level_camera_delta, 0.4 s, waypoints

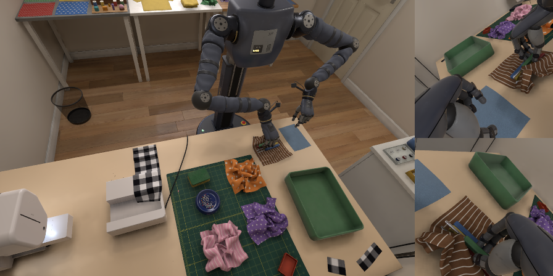R 400 889 631, 2 100 -3, 55 -4 -84, 8, tips 16 34 125, 21 58 126, 4 56 125, -13 53 122, -28 52 109. L 565 849 751, -20 96 -17, 2 18 98, 25, tips 15 -19 124, 15 -75 125, 6 -43 74, -10 -40 66, -22 -39 60. Base. Camera 1677, 6 81 58, 100 -8 0

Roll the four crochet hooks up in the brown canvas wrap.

R495500511500500500492t500511497i500492497m500498499r500498499l500500500 L500500500500500500499t500500500m500500501r500500500l500500499 B500500500
